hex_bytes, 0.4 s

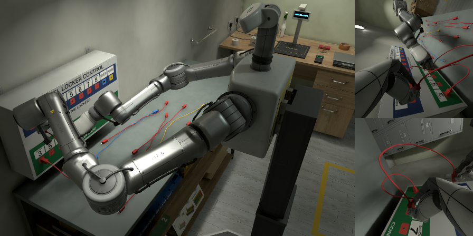R -408 821 1036, -57 77 28, -47 -3 -88, 2, tips 17 39 134, 17 64 135, 7 49 68, -11 46 60. L -463 681 918, -55 78 31, -46 3 -89, 2, tips 17 -38 134, 18 -64 135, 7 -48 68, -11 -47 60. Base. Camera 1028, 2 56 83, 100 -3 0

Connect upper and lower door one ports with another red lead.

8748E092E8038107F6FFE80080080080080080080080080080080080078A7DC889800800800FFF800800800800800800800800800800800800800800800
